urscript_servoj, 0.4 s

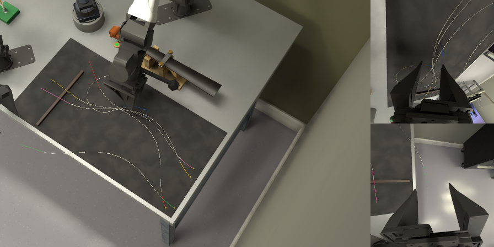R joints -22 -35 143 43 72 113, 317 -308 110, 54 11 -84, 66 -67 34, 75. L joints 45 9 117 32 82 -87, 348 42 37, 17 -36 -92, 70 -62 37, 45. Camera 932 -60 1290, -35 16 -92, 35 93 3
servoj([-0.3883, -0.6167, 2.5033, 0.7574, 1.2643, 1.9653]) # right
rq_move(0) # right
servoj([0.7810, 0.1541, 2.0441, 0.5553, 1.4276, -1.5181]) # left
rq_move(101) # left

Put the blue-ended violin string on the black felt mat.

servoj([0.7735, 0.1169, 2.0441, 0.6103, 1.4244, -1.5250]) # left
